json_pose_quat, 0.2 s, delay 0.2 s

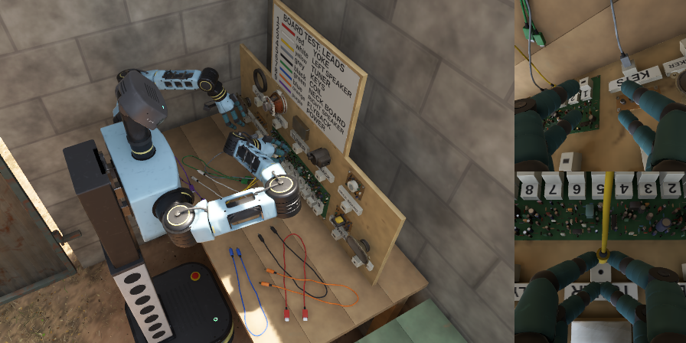R 520 -1 242, 83 0 -56, 0 100 0, 7, tips 18 -9 131, 19 15 132, -19 6 130, -19 -6 130. L 475 273 197, 41 -24 -88, 50 87 0, 41, tips 18 28 131, 19 -28 131, -19 -28 131, -19 28 131. Base. Camera -48 -882 1318, 31 59 -75, 88 -47 0
{"right": {"position": [0.520, -0.001, 0.242], "rotation": [0.469, -0.001, 0.883, -0.001], "gripper": 0.007, "thumb": [0.018, -0.009, 0.131], "index": [0.019, 0.015, 0.132], "middle": [-0.019, 0.006, 0.130], "ring": [-0.019, -0.006, 0.130]}, "left": {"position": [0.475, 0.273, 0.197], "rotation": [0.236, 0.251, 0.936, -0.066], "gripper": 0.041, "thumb": [0.018, 0.028, 0.131], "index": [0.019, -0.028, 0.131], "middle": [-0.019, -0.028, 0.131], "ring": [-0.019, 0.028, 0.131]}, "base": [0.000, 0.000, 0.000]}

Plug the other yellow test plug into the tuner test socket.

{"right": {"position": [0.529, -0.002, 0.250], "rotation": [0.467, -0.003, 0.884, 0.001], "gripper": 0.000, "thumb": [0.018, -0.002, 0.128], "index": [0.019, 0.003, 0.128], "middle": [-0.019, 0.000, 0.127], "ring": [-0.019, 0.000, 0.127]}, "left": {"thumb": [0.018, 0.029, 0.131], "middle": [-0.019, -0.029, 0.131], "ring": [-0.019, 0.029, 0.132]}}
